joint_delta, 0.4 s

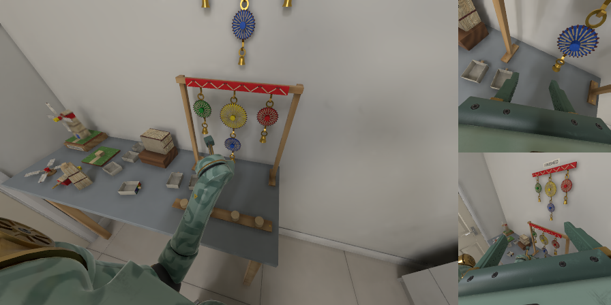R joints 101 49 -22 130 -110 81 10, 340 -114 665, 54 84 -8, 84 -53 9, 110. L joints 15 -6 -13 128 5 -114 -120, 491 238 164, 66 35 -66, 44 -90 -4, 60. Torso joints 321. Base. Head 24 42. Camera 149 34 584, 68 30 -67, 41 -91 0

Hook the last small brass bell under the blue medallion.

R498501500501499499500500 L484502512621574362512500 T501 B500500500
